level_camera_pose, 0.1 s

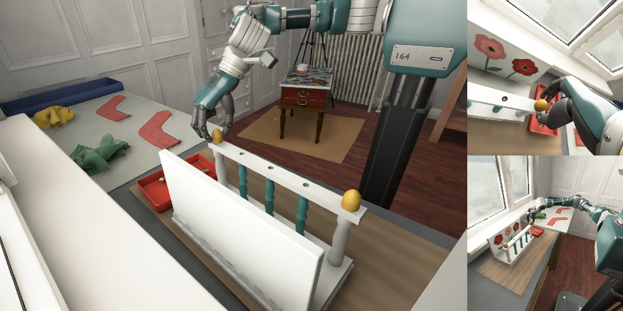R -55 275 521, 0 100 1, -88 1 -47, 29, tips 15 25 124, 24 70 126, 6 69 125, -10 41 59, -22 40 53. Base. Camera 484, -3 55 84, 100 5 0
R486569380500600501412501453029t500500500i500500500m500500500r500500500l500500500 B500500500

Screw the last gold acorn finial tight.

R486569380499600501441500419030t500499500i500499500m500499500r500499505l501500503
